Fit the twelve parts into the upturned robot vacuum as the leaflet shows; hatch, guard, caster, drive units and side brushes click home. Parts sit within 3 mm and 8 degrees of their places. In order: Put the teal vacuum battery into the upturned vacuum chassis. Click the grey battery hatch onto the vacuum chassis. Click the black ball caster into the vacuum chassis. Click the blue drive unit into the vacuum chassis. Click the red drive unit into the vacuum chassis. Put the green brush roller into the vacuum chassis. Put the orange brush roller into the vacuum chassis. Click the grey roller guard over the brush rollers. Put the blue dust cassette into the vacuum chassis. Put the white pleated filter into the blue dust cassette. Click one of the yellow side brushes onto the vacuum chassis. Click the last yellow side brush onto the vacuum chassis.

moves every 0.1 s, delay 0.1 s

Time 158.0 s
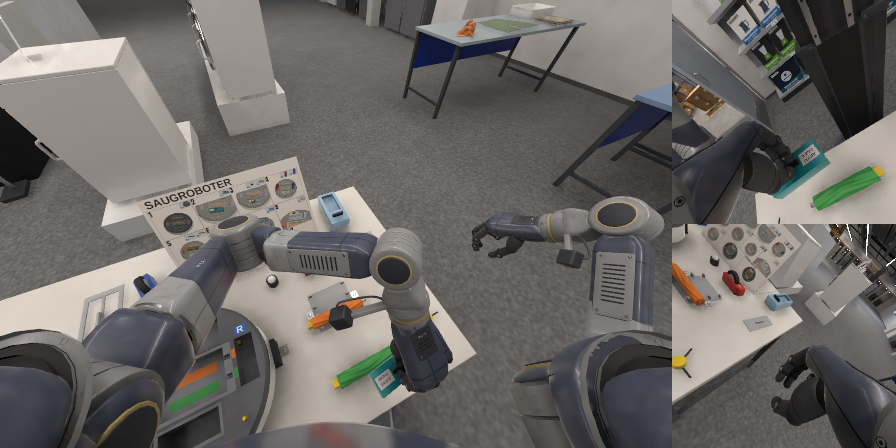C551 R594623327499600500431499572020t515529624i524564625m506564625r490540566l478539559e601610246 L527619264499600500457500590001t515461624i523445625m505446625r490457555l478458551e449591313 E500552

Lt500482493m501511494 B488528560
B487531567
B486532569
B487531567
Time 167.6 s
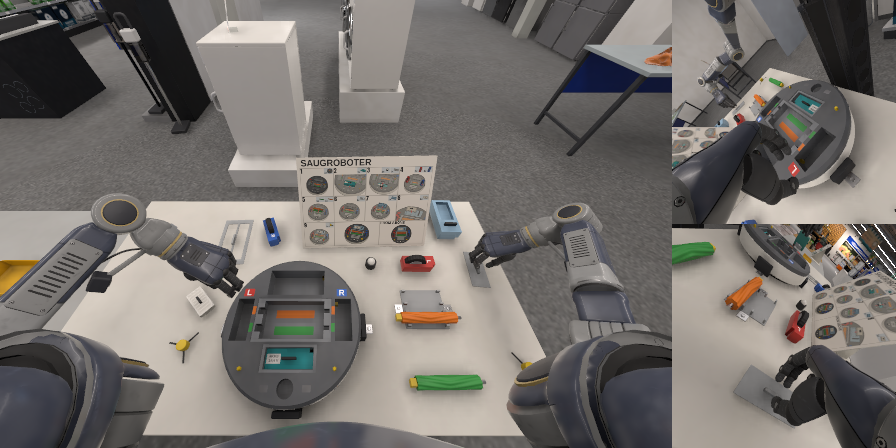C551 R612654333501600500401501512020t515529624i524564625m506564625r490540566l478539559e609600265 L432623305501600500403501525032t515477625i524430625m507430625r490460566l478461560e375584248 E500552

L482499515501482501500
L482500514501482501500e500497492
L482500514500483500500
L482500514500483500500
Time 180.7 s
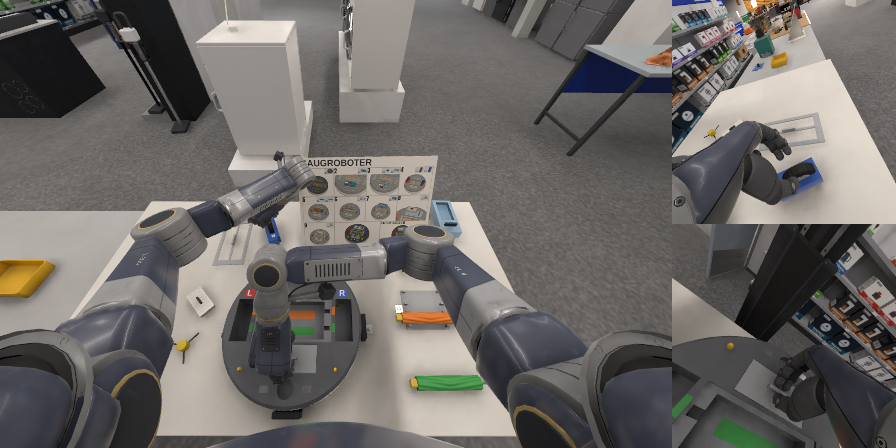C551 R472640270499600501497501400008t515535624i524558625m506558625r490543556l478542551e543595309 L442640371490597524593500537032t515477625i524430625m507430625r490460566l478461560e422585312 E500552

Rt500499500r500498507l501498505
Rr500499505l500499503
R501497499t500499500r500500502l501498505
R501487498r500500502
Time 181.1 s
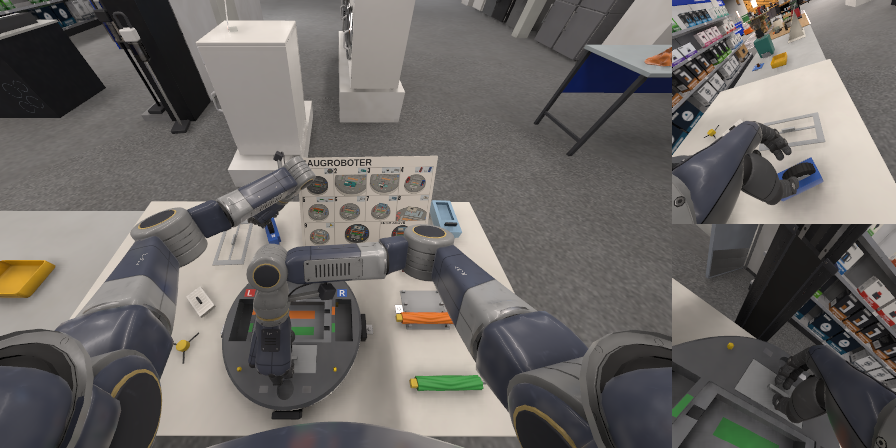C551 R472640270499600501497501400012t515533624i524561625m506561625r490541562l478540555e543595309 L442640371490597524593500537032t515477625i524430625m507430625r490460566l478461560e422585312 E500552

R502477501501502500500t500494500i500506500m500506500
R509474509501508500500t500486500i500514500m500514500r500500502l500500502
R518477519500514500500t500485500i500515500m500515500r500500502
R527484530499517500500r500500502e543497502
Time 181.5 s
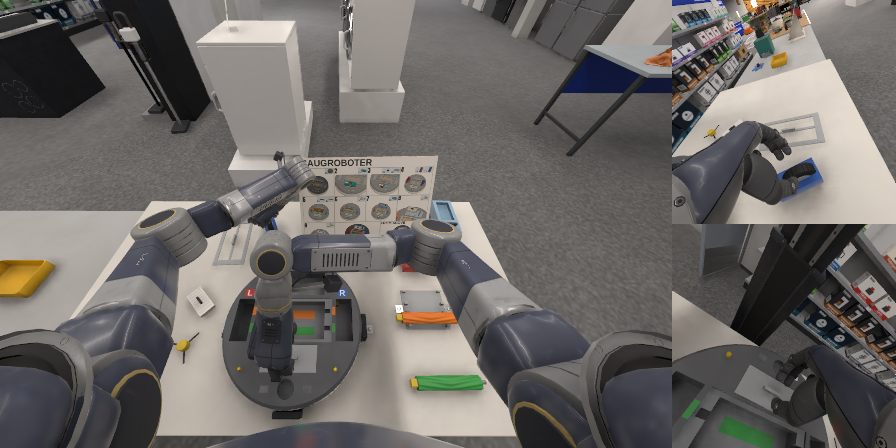C551 R475630273499600502489502401030t515525624i524569625m506570625r490541564l479539559e546593311 L442640371490597524593500537032t515477625i524430625m507430625r490460566l478461560e423585312 E500552

R533491538499517500500e549498497
R535496540500516500500r500499501e548501492
R535499540500516500500e543501489
R534501540500516499500r500500501
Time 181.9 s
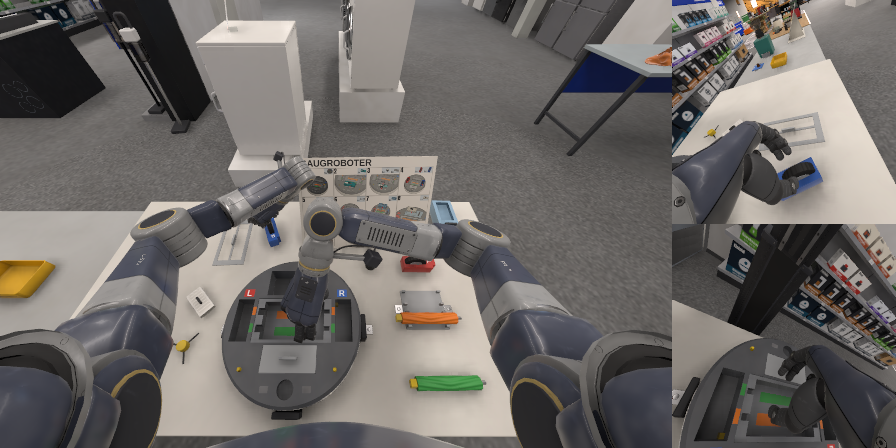C551 R486627288499600501467501406044t515517624i524576625m506577625r490541565l478539559e566592309 L442641371490597524593500537032t515477625i524430625m507430625r490460566l478461560e422585312 E500552

R534502541500516499500
R534504541500515500500
R534505540500515500500e527499486
R534506540500516499500e524496488
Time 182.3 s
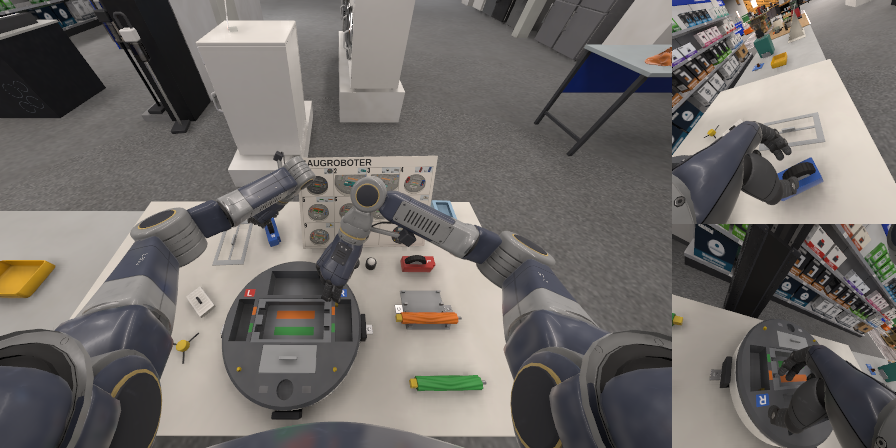C551 R504628308499600500442500418045t515517624i524576625m506577625r490540566l478539559e582594302 L442640371490597524593500537032t515477625i524430625m507430625r490460566l478461560e422585312 E500552

R534507541500516499500
R533510540501516500500
R531516537501516500500
R527526533500515499500
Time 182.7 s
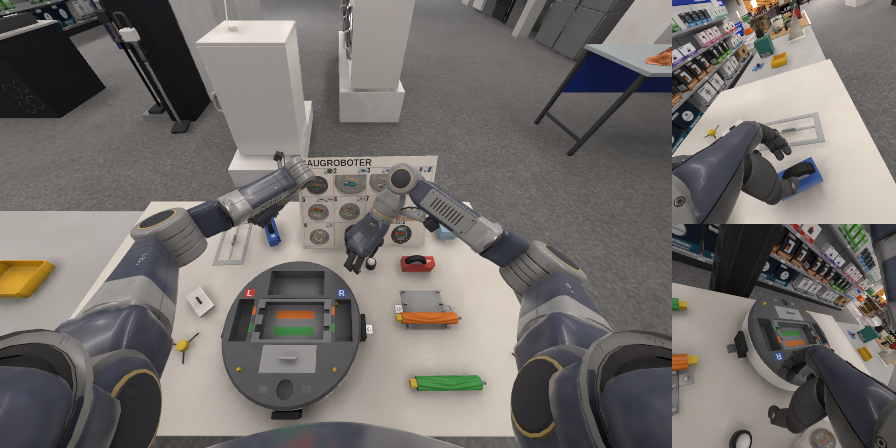C551 R519633326499600501424500435045t515517624i524576625m506577625r490540566l478539559e591593296 L442640371490597524593500537032t515477625i524430625m507430625r490460566l478461560e422585312 E500552

R521533526500514499500e503507492
R513531515501510500500e502508492
R505524505501506500500
R501513500
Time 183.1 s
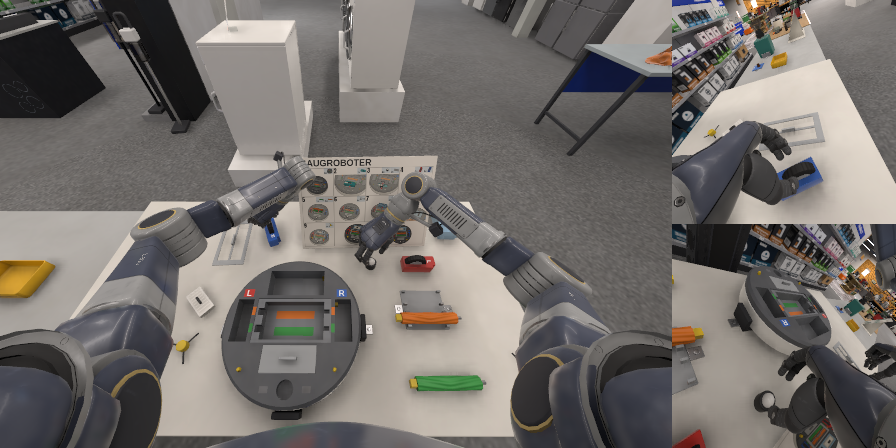C551 R527646336499600500413499450045t515517624i524576625m506577625r490540566l478539559e593597292 L442640370490597524593501537032t515477625i524430625m507430625r490460566l478461560e422585311 E500552

hold
hold
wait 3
R499499499
hold
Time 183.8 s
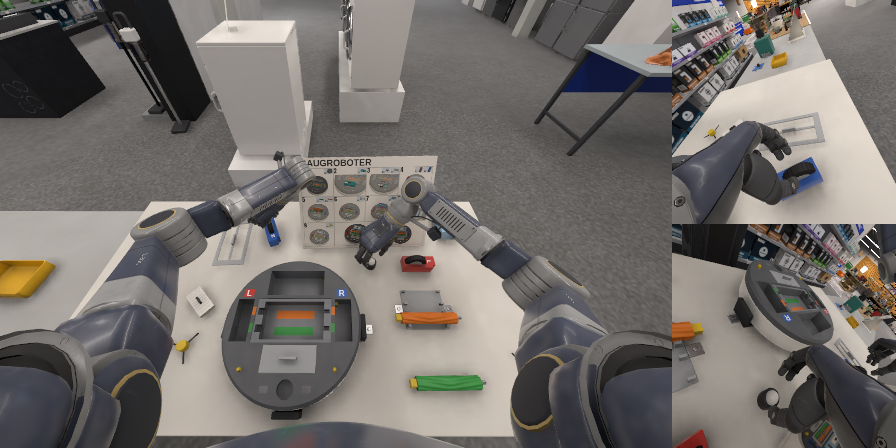C551 R527648336500600500413500451045t515517624i524576625m506577625r490540566l478539559e593598291 L442640370490597524593500537032t515477625i524430625m507430625r490460566l478461560e422585312 E500552

R499499499
hold
hold
R500508502500501500500
R500518504t500504500i500497500m500497500
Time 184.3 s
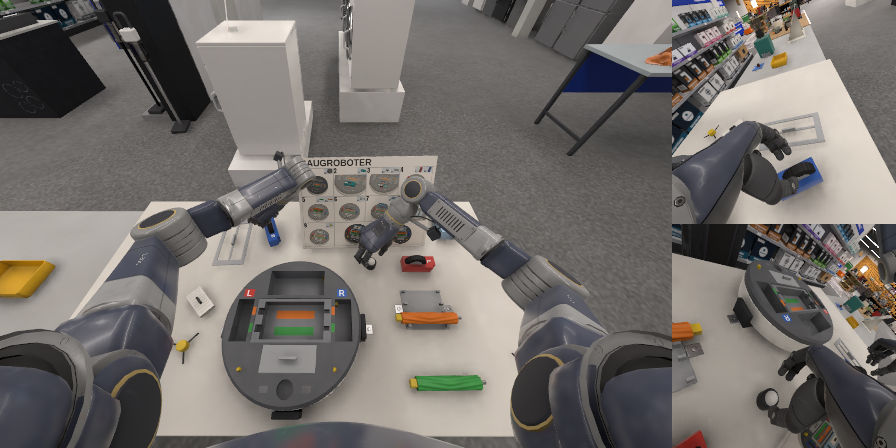C551 R527648337500600501413500451045t515517624i524576625m506577625r490540566l478539559e593598291 L442640370490596524593500537032t515477625i524430625m507430625r490460566l478461560e422585312 E500552

R500521503t500505500i500496500m500496500
R500518501m500496500
R499511499t500504500i500496500m500496500
Rt500503500i500496500m500496500
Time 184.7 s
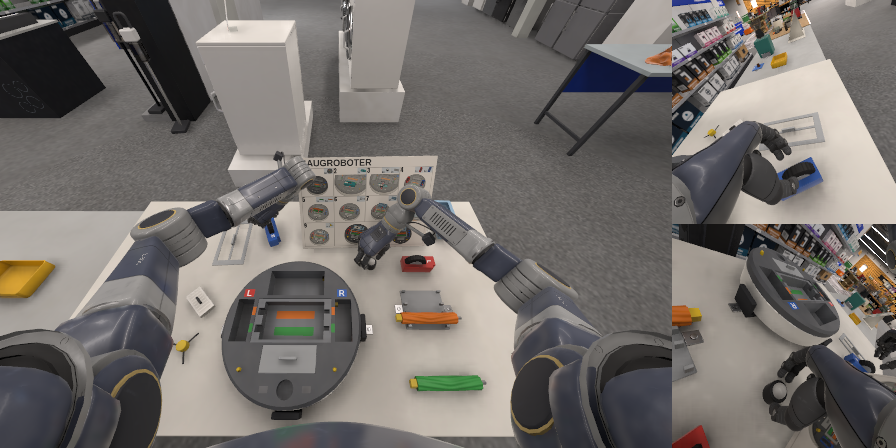C551 R527657338500600500412500452037t515521624i524573625m506573625r490540566l478539559e590601291 L442640370490597524593501537032t515477625i524430625m507430625r490460566l478461560e422585312 E500552

Rt500503500m500496500
Rt500504500i500497500m500496500
Rt500504500i500497500m500496500
Rt500499500i500496500m500499500
Rt500503499i500499500
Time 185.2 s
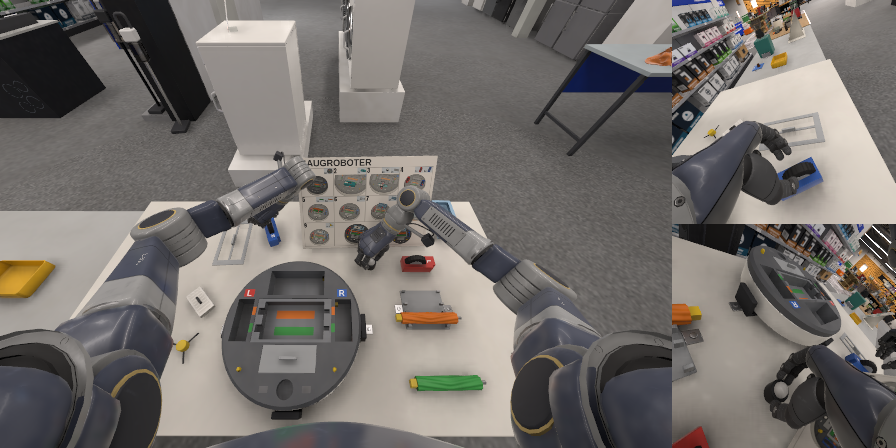C551 R527657338500600500412500452029t515524624i524569625m506568625r490540566l478539559e590601291 L442640370490597524593500537032t515477625i524430625m507430625r490460566l478461560e422585312 E500552

Rt501513497i499496499m500495498r500500498l501500498
Rt502523494i499493498m500491497r500500497
Rt502517496i499494498m500492497l501500497
R500497499t501516496i499492498m500491497r500500497
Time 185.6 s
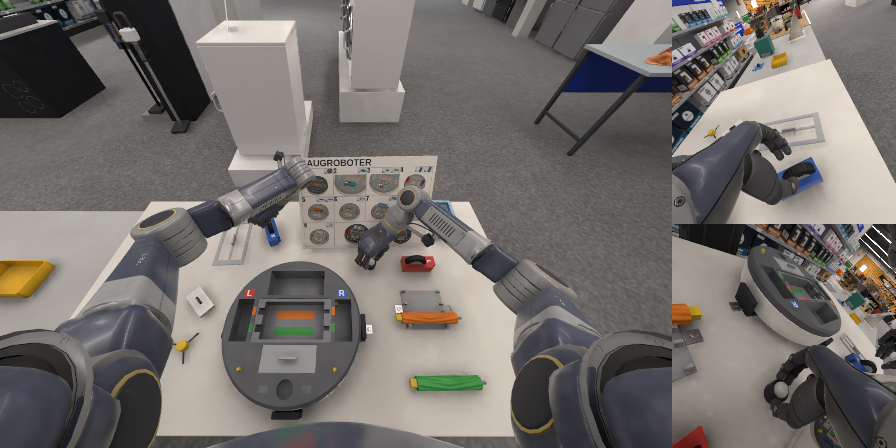C551 R527657338500600500412500452027t515526624i524568625m506568625r490540565l479539558e590601291 L442640370490597524593500537032t515477625i524430625m507430625r490460566l478461560e422585312 E500552

R500487499i499491498r500500497l500500498
R499475497500499500500t501517495l500500498e505489506
R495463492500497500500m500491497r500500497l500500498e506485508
R490456485499495500500t502518495l501501498e504486508
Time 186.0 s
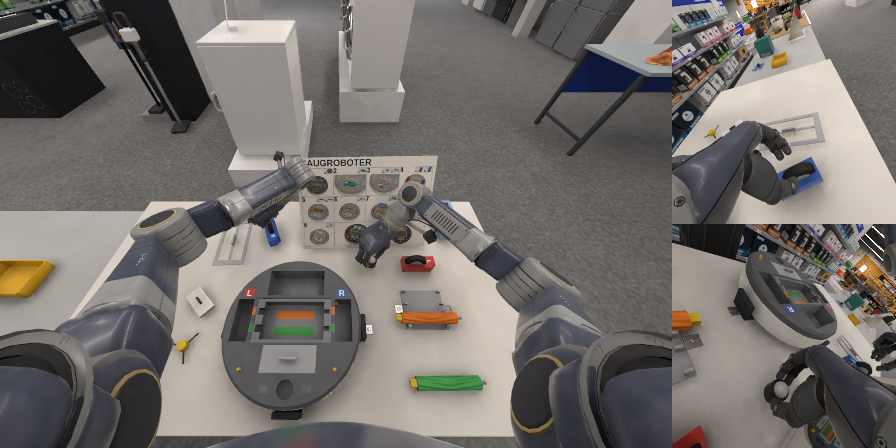C551 R527651338500600500413500451026t515527624i524568625m506568625r490540561l479540555e592599291 L442640370490597524593501537032t515477625i524430625m507430625r490460566l478461560e422585312 E500552

R483459474499494500500i498491498m499490497r500501497l500501498e502490506
R477467466500493500500t502521494i498490497m499489496r500501497l500501498e500495504
R474477460500493500500t502522493i498489497m499488496l500500498e497499503
R473484457500493500500r500501498l500501498e494502503
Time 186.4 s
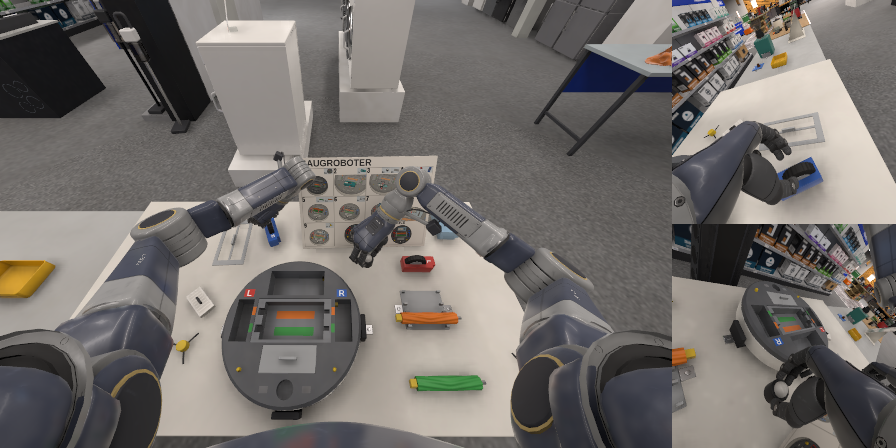C551 R521636330500600500417500445026t515527624i524568625m506567625r490541559l479541553e593595293 L442640370490597524593501537032t515477625i524430625m507430625r490460566l478461560e422585312 E500552

R471489456499493500500e491504505
R471492456499493500500i499489497r499501499e488504507
R471493455500493500500e486504508
R470494455500493500500e482504509
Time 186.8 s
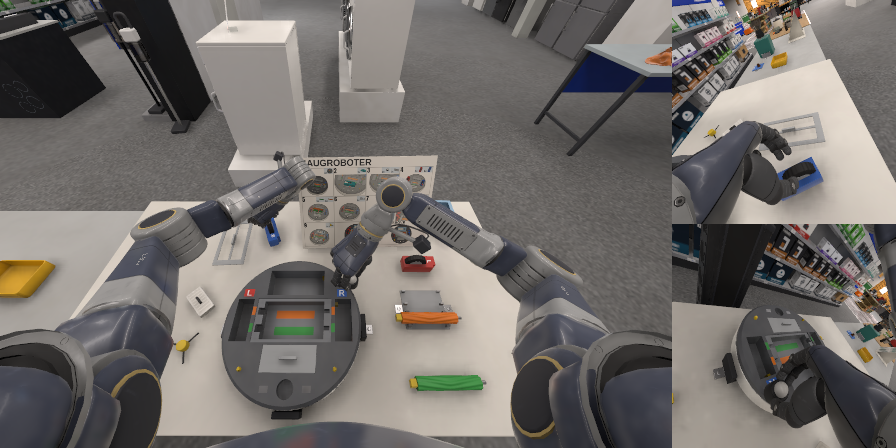C551 R507629309500600500424500435025t515527624i524568625m505567625r490542556l478542551e590596295 L442640371490597524593501537032t515477625i524430625m507430625r490460566l478461560e422585312 E500552

R470495455499493500500e479504511
R471496455499493501500e476503512
R471497455500493501500
R471498455500493500500
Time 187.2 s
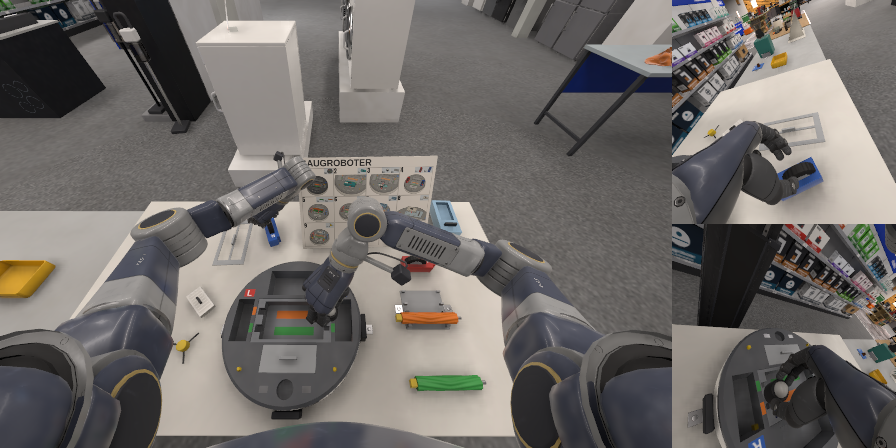C551 R494627289500600500432500427025t515527624i524568625m505567625r490542556l478542551e581597301 L442640371490597524593501537032t515477625i524430625m507430625r490460566l478461560e422585312 E500552

R471500455500493500500
R471502455500493501500
R471505456500493501500e460501507
R474509459499492500500e461501504
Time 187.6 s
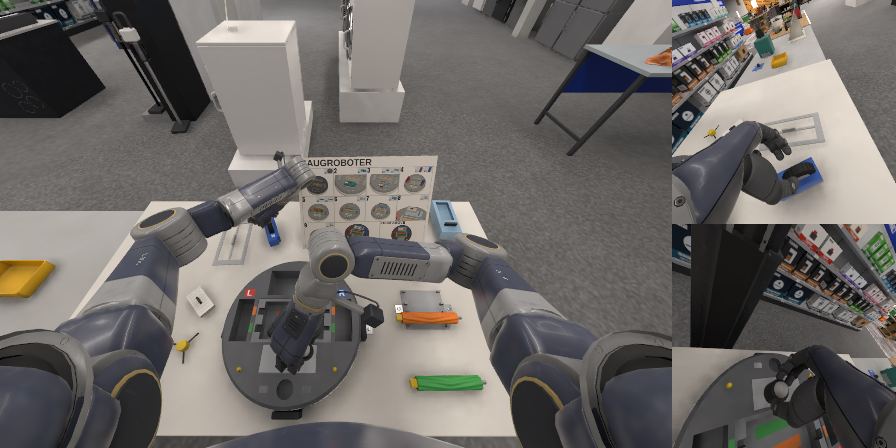C551 R480627270501600500440501420025t515527624i524568625m505567625r490542556l478542551e564599306 L442640371490597524593500537032t515477625i524430625m507430625r490460566l478461560e422585312 E500552

R482514470499493500500e472504500
R490516483500495501500
R496510493
hold
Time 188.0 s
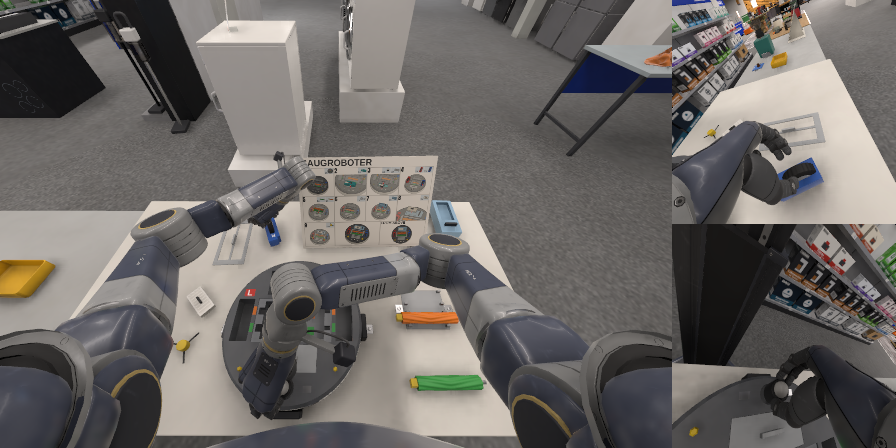C551 R472632257501600500449500414025t515527624i524568625m505567625r490542556l478542551e552600307 L442640371490597524593500537032t515477625i524430625m507430625r490460566l478461560e423585312 E500552

R501500499
hold
hold
hold
hold
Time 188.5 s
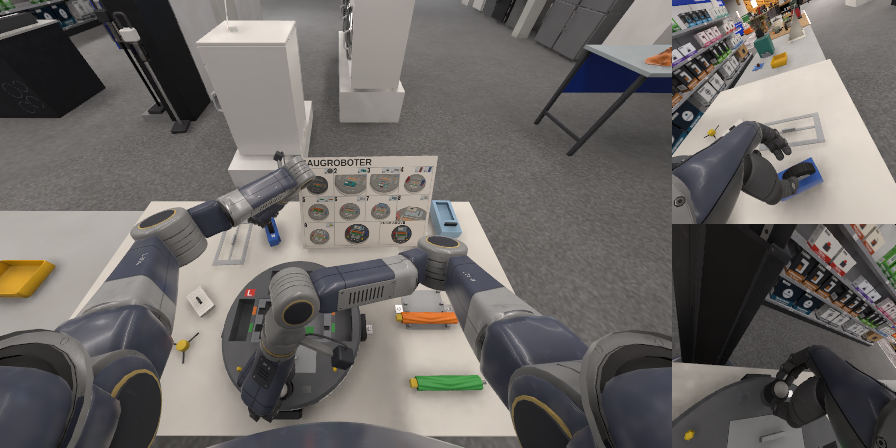C551 R471633256500600500449500414025t515527624i524568625m505567625r490542556l478542551e551600306 L442640371490597524593500537032t515477625i524430625m507430625r490460566l478461560e422585312 E500552

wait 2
R501501500
R501503500
R501505500
R501505499
R500505499
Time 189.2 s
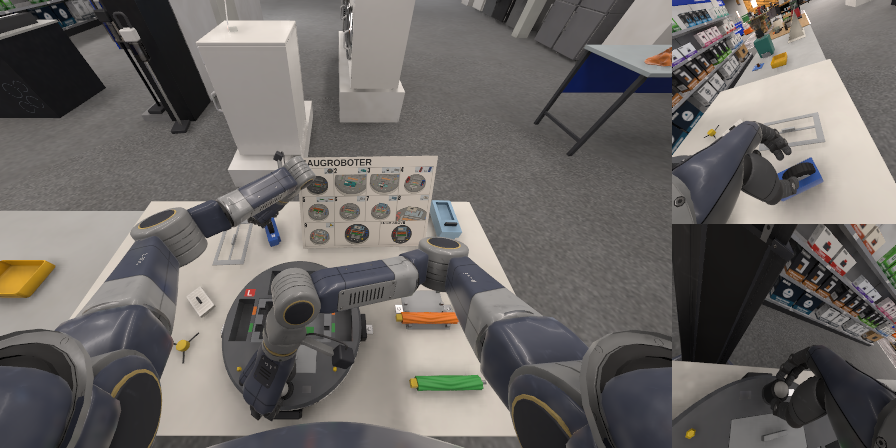C551 R472635257500600500449500414025t515527624i524568625m505567625r490542556l478542551e552601306 L442640371490597524593500537032t515477625i524430625m507430625r490460566l478461560e422585312 E500552

R500505499
R501505499
R501505499
R500505499
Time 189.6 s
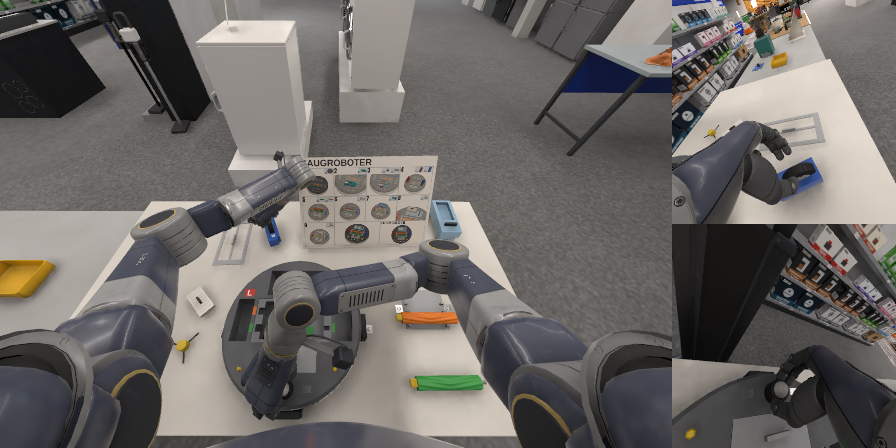C551 R472637257500600500449500414025t515527624i524568625m505567625r490542556l478542551e552602305 L442640371490597524593500537032t515477625i524430625m507430625r490460566l478461560e422585312 E500552

R500505499
R501505499
R501505499
R500505499
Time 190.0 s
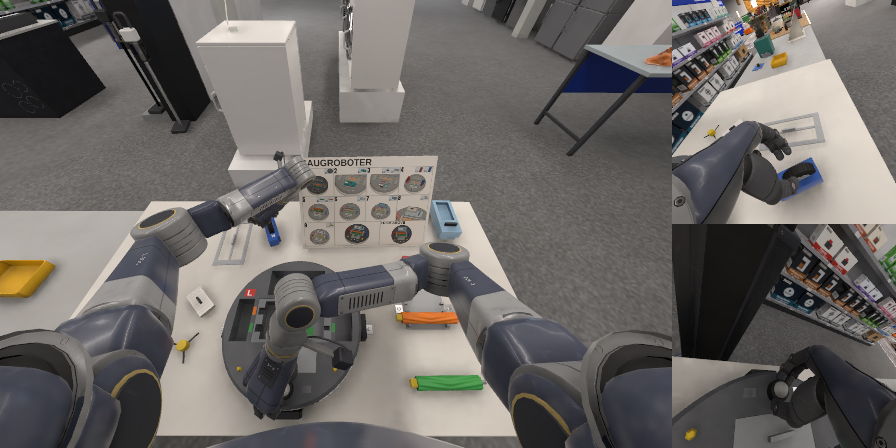C551 R472640257500600500449500414025t515527624i524567625m505567625r490542556l478542551e553603304 L442640371490597524593500537032t515477625i524430625m507430625r490460566l478461560e422585312 E500552

R500506499
R501508499
R501510499501499500500
R501511499
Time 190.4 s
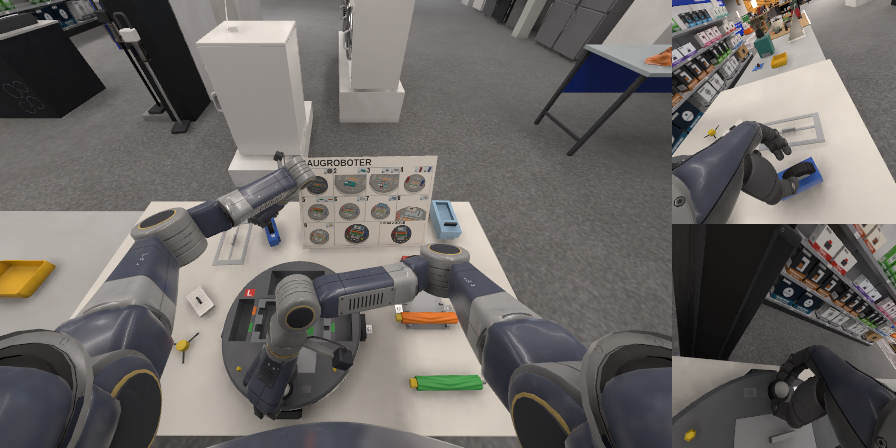C551 R471641257499600500449499414025t515526624i524567625m505566624r490542556l478542551e553604304 L442640371490596524593500537032t515477625i524430625m507430625r490460566l478461560e422585312 E500552

R501513500
R501515500
R500500499500500500500
hold
hold
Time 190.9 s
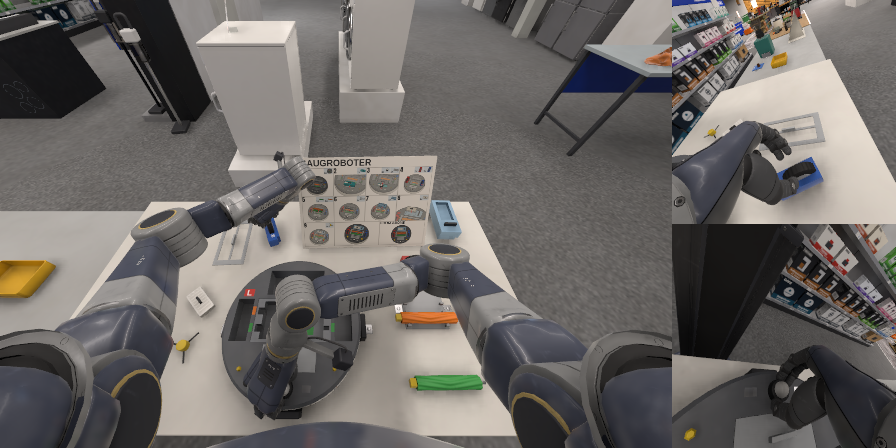C551 R471640257499600501450500414025t515526624i524567625m505566625r490542556l478542551e553604304 L442640371490596524593500537032t515477625i524430625m507430625r490460566l478461560e422585312 E500552

R501501499500500500500
hold
hold
R501500499500500499500
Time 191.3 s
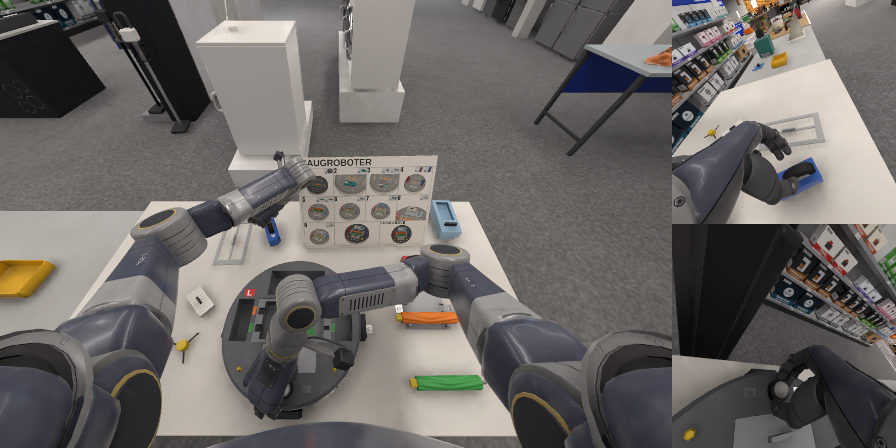C551 R471640257499600500449500414025t515526624i524567625m505566625r490542556l478542551e553604304 L442640371490597524593500537032t515477625i524430625m507430625r490460566l478461560e422585312 E500552

R501498499
hold
hold
hold
Rt501512497i499495499m500495498r500501500 L501510500
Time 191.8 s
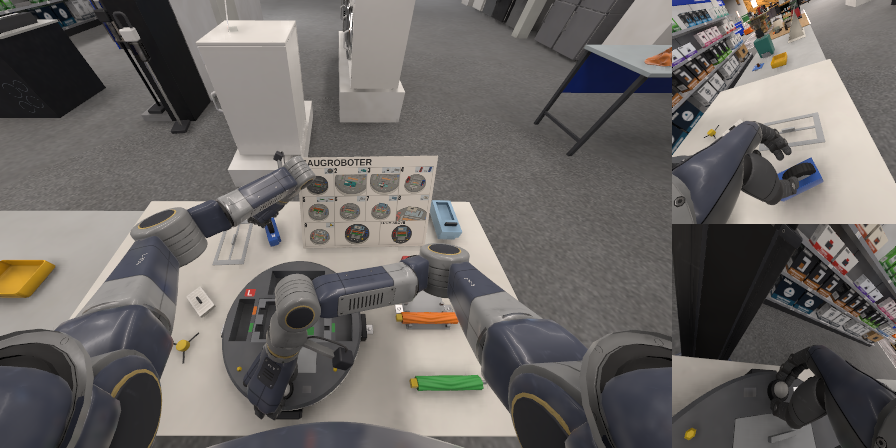C551 R472640257500600500449500414025t515526624i524567625m505566625r490542556l478542551e553604304 L442640371490597524593500537032t515477625i524430625m507430625r490460566l478461560e422585312 E500552

Rt501500500i500499500m500499500r500500499 L500520501t500495500i500504500m500504500
Rt500499500i500502500m500501500r500499500 L500522500t500494500i500505500m500505500
Rt500497500i500503500m500503500r500499500 L501519499t500494500i500505500m500505500
Rt500497500i500504500m500504500 L501511499t500494500i500505500m500505500
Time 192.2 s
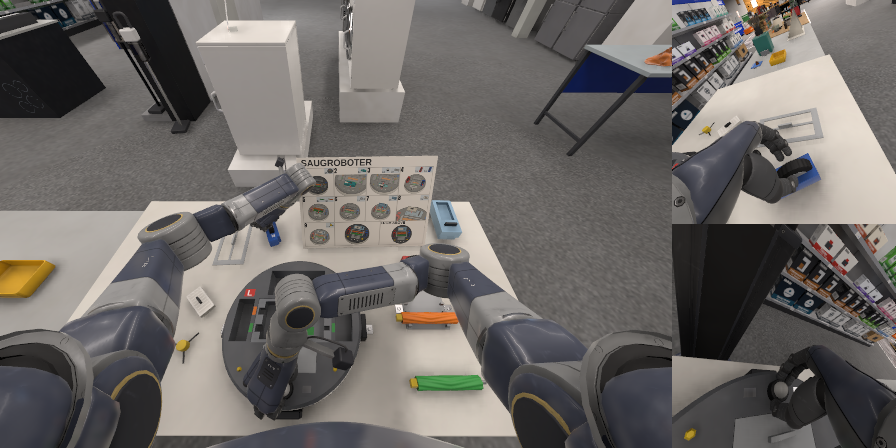C551 R471640257500600500449500414028t515525624i524568625m505568625r490542556l478542551e553604304 L442647371490597524593501537026t515474625i524433625m507433625r490460566l478461560e424588311 E500552

Rt500497500r500501500 Lt500495500i500505500m500505500
Rm500503500r500500502l500499501 Lt499495500i500505500m500505500
Rt500498500r500499506l500499504 Li500505500m500501500
Ri500501500m501502500r500499505l500499503 L501500499t500492498i499503499m499503498l501500499
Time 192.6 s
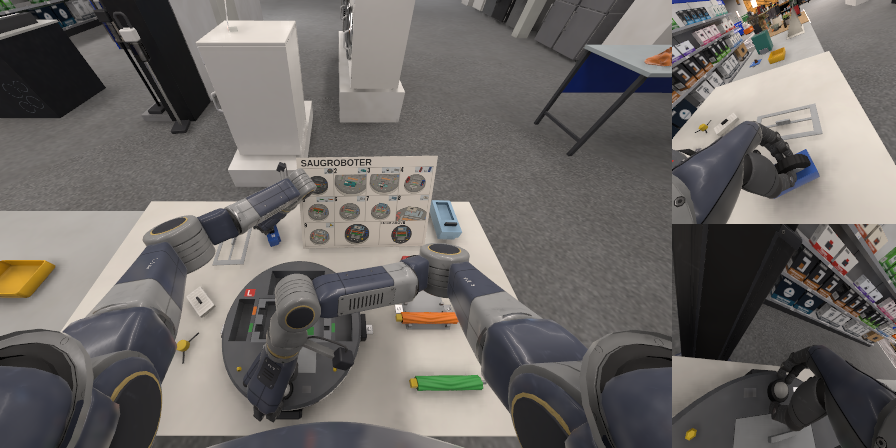C551 R472640257500600500449500414035t515522624i524572625m505572625r490542556l478541551e553604304 L442650371490596524593501537016t515469625i524438626m507438626r490460566l478461560e425589311 E500552

Rm501501500l501499505 L501500499t501485495i498506498m499507497r500500497l501500497
Rr500500502l500500503 Lt502479491i498509496m499510495
Rr500500502l500500503 Lt502480493r500500497
Rr500500502l500500502 Lt502480493i499511497m500511496r500500497l501500498
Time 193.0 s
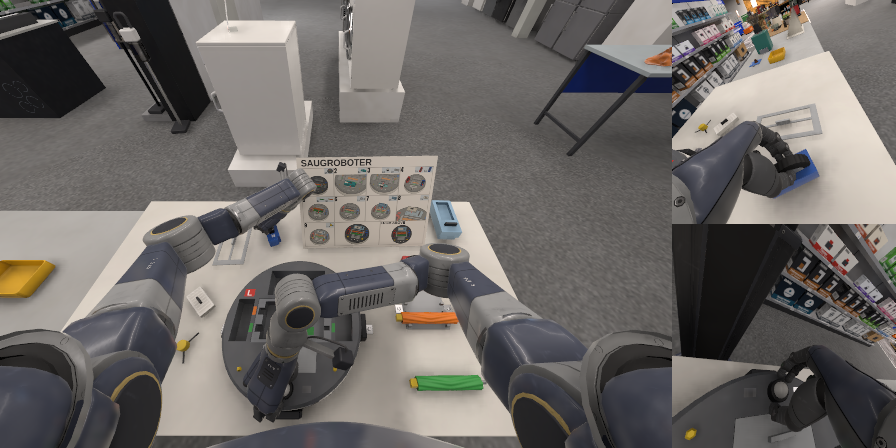C551 R472640257500600500449500414038t515521624i524573625m506573625r490540562l478540556e553604304 L442650371490596524593500537013t515466624i523438626m506438625r490460564l479461557e425589311 E500552

Rr500500502 Ll501500498
R501493499r500500502 L500493499r500500497l501500498
R501483499r500500502l501500501 L500482499500502499500m499510496r500500497l500500498
R502478500500504500500t500502500i499499500m500499500l501499501 L501473497500507500500e487487501
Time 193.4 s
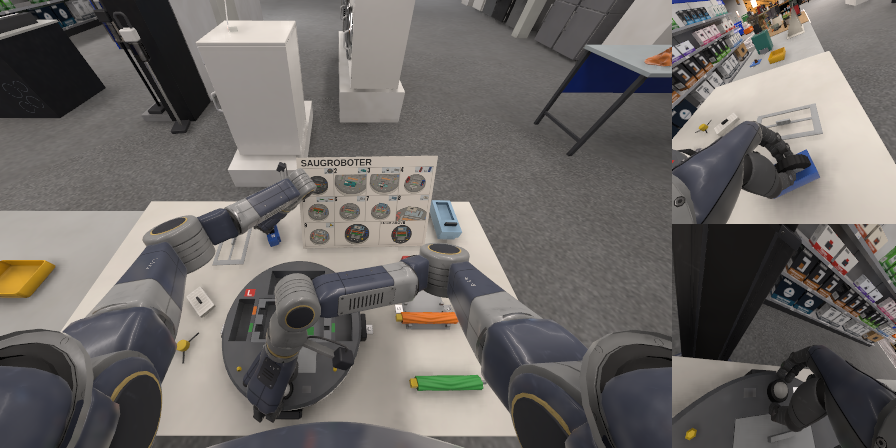C551 R472639257500600500449500414038t515520624i524573625m506573625r490540564l478540558e553603304 L442650371490597524593500537013t515467624i524439626m507439626r490460561l479461555e425589311 E500552

R504481503500510500500t501508499i499496499m500496499r500500499l501499500 L503468494500513500500i498510496r500499497l500500498
R509486506501515500500t500501500i500499500m500499500r500500501l500499501 L505469492500517500500
R514489510501518500500t500508499i500495499m500496499r500500499l500500499 L507474490500518500500
R517491513500519500500t499498501i500500501m500500501r500500501l500500501e532501494 L508479488500519500500r499499499l500499499
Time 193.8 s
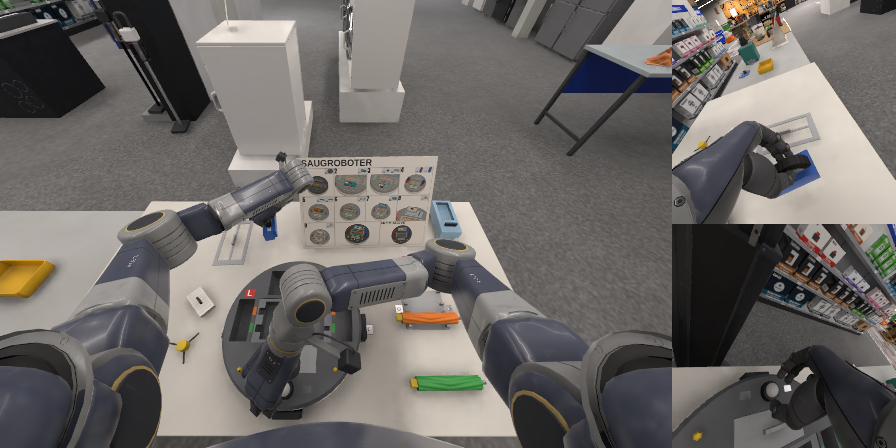C551 R474631259500600500438500421031t516525624i523571625m506571625r490540565l479539559e556602305 L444637369495597525598500520013t515467624i524440625m507439626r491460558l479461553e417584310 E500552

R519494516500519500500t500505500i500498500m500497500l500500499e535501492 L509482487500519500500
R521496518500518500500t500496501i500501501m500501501l500500501 L510485486500518500500
R523496518500518500500 L510487486500518500500t503479493r500498499l500499499e486491495
R524497519500518500500i500501500m500501500 L511489485500518500500
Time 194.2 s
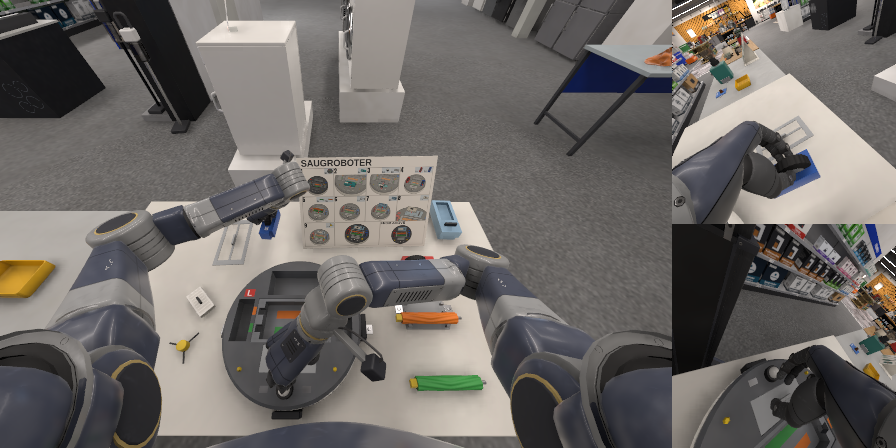C551 R480628265499600500420500440028t515527624i524569625m506569625r490540566l479539559e571603301 L447630365502597526600500495013t515467624i524439625m507439626r490459557l479460552e409582307 E500552

R525498520500518499500 L511490484500518500500
R525499521500519499500 L512491483500519500500
R525500521501519499500 L512492483500519500500
R525500522501518500500 L512494483500518500500e488493493
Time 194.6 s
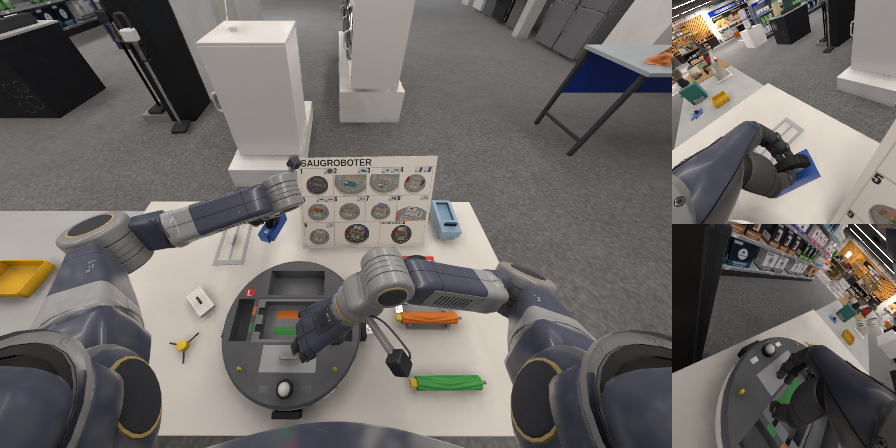C551 R492627275500600500405500468032t515523625i524570625m506570625r490540566l478539560e587604290 L452626357510597524593500464013t515467625i524439625m507439626r490457556l478459551e402579304 E500552

R526500522500518500500 L512495483500518500500e488492493
R526500522500518499500 L512495482500518500500e488494492
R526500522500518499500 L513495482500519500500e490495492
R526501522500519500500 L513495482500519500500e490494492
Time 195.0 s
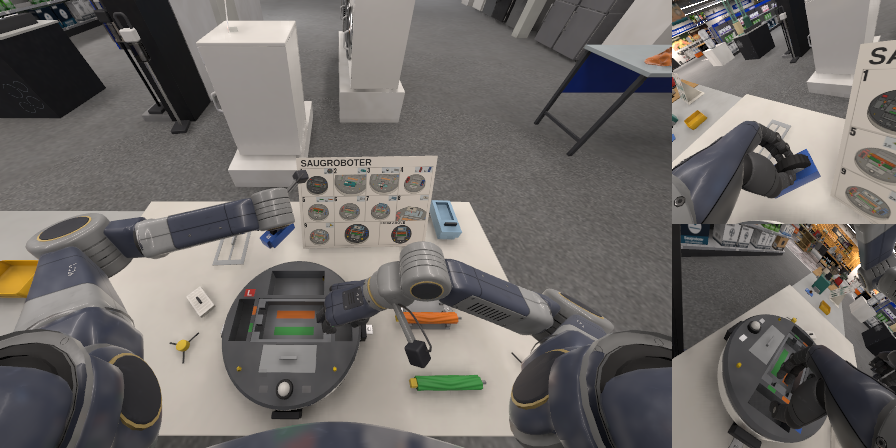C551 R504627285500600500400500496032t515523625i524570625m506570625r490540566l478539560e600604276 L458623350516596521579500439013t515467625i524439625m507439626r490457556l478459551e397576300 E500552

R526501522500519500500 L512496482500518500500e488494491
R526500522500518500500 L512496482500518500500e490495491
R526501522501518499500 L513496483500519500500e490494491
R526501522501519499500 L513496483500519499500e490494490
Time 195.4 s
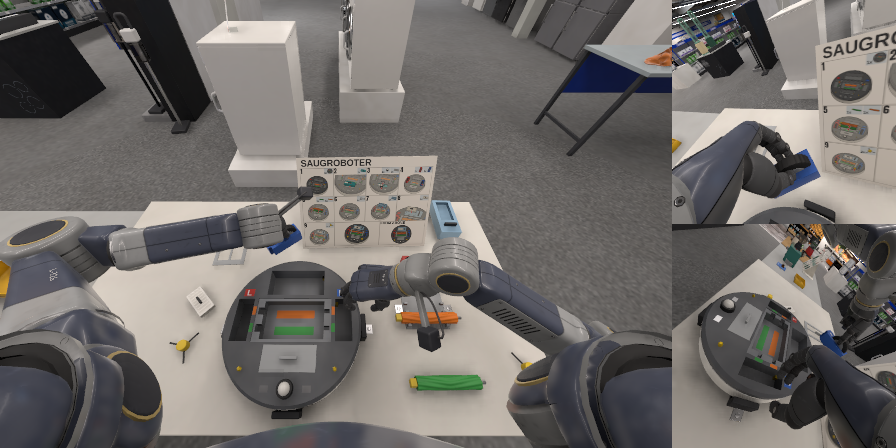C551 R515627296499600500403499525032t515523625i524570625m506570625r490540566l478539560e607604261 L463622342521597516559500419013t515467625i524439625m507439626r490457556l478459551e392574297 E500552

R525501522500519500500 L513497482500518499500e491494491
R525501522500518500500 L512497482500518500500
R526502522500518499500 L512497483500518500500
R526502522500519499500 L513497482500519500500
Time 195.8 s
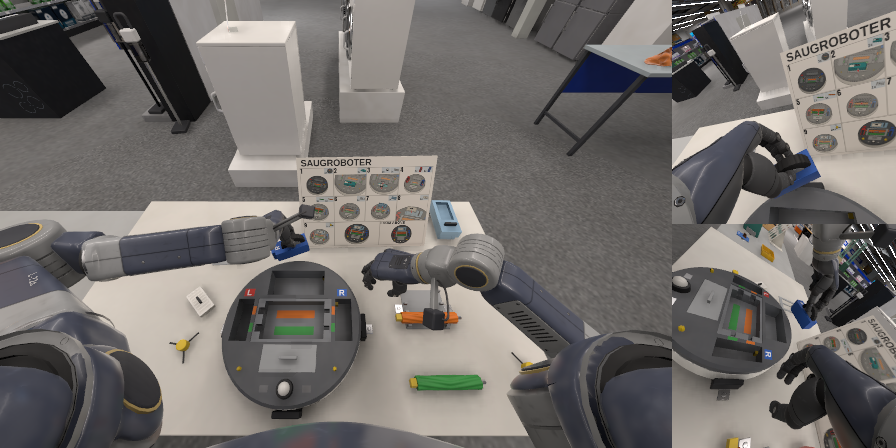C551 R527628306499600500414500551032t515523625i524570625m506570625r490540566l478539560e609604251 L469621335525596509533500406013t515467625i524439625m507439626r490457556l478459551e388571293 E500552

R525501522501519500500 L513497482500519500500e493492492
R525501522501518500500 L513498482500518500500e494491494
R525502522500518500500 L513498482500518500500e494493494
R525503521500519500500 L513498483500519499500e495492493
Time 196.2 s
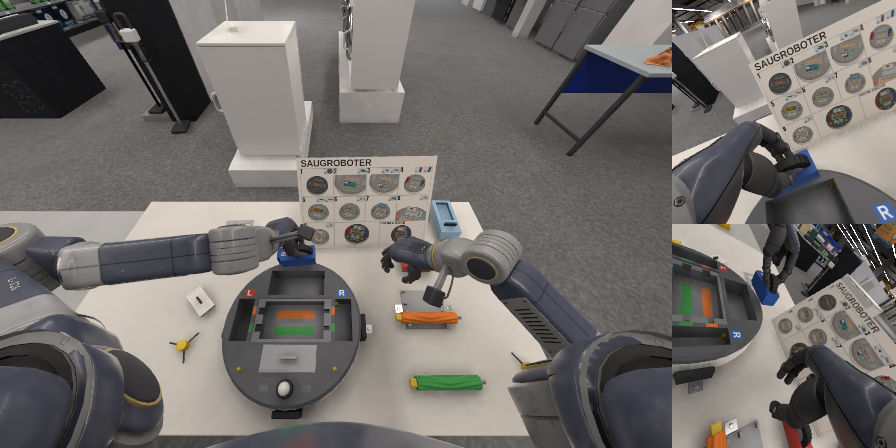C551 R538629316500600500432500574032t515523625i524570625m506570625r490540566l478539560e609605246 L475620327526597502505500400013t515467625i524439625m507439626r490457556l478459551e385568290 E500552

R525504521500519500500 L513498483500519499500e497490495
R523505520500518499500 L513497482500518500500
R522506519501518499500 L513498482500518500500
R521507518501519500500 L514498483500519500500
